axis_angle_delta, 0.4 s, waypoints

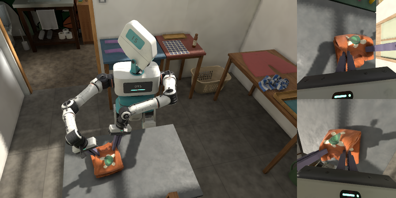R 529 -294 966, -15 33 -93, 6 -94 -34, 8. L 498 -184 967, 27 -28 -92, 21 -91 34, 6. Base. Camera 1222 -144 2069, -71 15 -68, 15 99 6

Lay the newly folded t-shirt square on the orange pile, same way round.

right position: -3.8 -1.3 -2.5; rotation: 0.01 -0.03 1.00 0.5; gripper: 0.4
left position: -3.9 -1.2 -2.6; rotation: 0.78 0.58 0.25 0.4; gripper: 0.5
base: 0.0 0.0 0.0
